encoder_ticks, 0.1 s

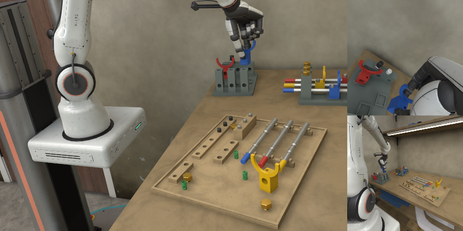R joints -34 10 104 22 43 -79, 511 404 145, 14 -3 -99, 22 98 0, 12, tips 22 42 176, 22 88 178, 9 64 89, -14 61 79, -31 60 72. Torso joints 429. Base. Camera 766 -903 541, -36 83 -42, 93 34 -13
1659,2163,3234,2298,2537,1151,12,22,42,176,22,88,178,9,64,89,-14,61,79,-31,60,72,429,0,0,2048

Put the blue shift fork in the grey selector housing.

1656,2218,3204,2364,2572,1006,0,24,61,171,25,69,172,9,64,89,-14,61,79,-30,60,72,429,0,0,2048
